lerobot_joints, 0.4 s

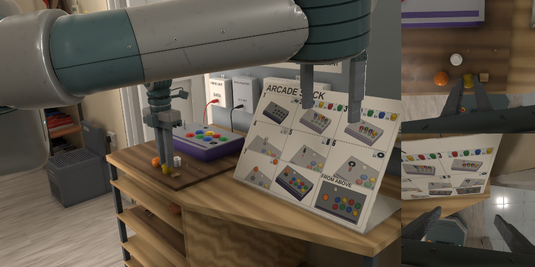R joints 95 33 -84 85 -87 99 -127, 677 -203 271, 0 0 -100, 0 -100 0, 128. L joints 81 54 -102 128 73 -78 97, 455 256 52, 0 0 -100, 34 -94 0, 23. Torso joints 726. Base. Camera 125 -826 496, 37 88 -31, 91 -41 -8
{"right_j1.pos": 94.9, "right_j2.pos": 33.2, "right_j3.pos": -83.8, "right_j4.pos": 85.2, "right_j5.pos": -86.7, "right_j6.pos": 99.2, "right_j7.pos": -127.5, "right_grip.pos": 100, "left_j1.pos": 80.8, "left_j2.pos": 53.9, "left_j3.pos": -102.0, "left_j4.pos": 128.0, "left_j5.pos": 73.3, "left_j6.pos": -78.3, "left_j7.pos": 96.5, "left_grip.pos": 18, "t1.pos": 725.9, "forward.pos": 0.0, "left.pos": 0.0, "turn_left.pos": 0.0}

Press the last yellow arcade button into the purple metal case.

{"right_j1.pos": 94.9, "right_j2.pos": 33.2, "right_j3.pos": -83.8, "right_j4.pos": 85.2, "right_j5.pos": -86.7, "right_j6.pos": 99.2, "right_j7.pos": -127.5, "right_grip.pos": 100, "left_j1.pos": 86.7, "left_j2.pos": 53.7, "left_j3.pos": -97.8, "left_j4.pos": 122.3, "left_j5.pos": 82.5, "left_j6.pos": -82.2, "left_j7.pos": 89.4, "left_grip.pos": 0, "t1.pos": 726.0, "forward.pos": -0.2, "left.pos": 0.0, "turn_left.pos": 0.0}
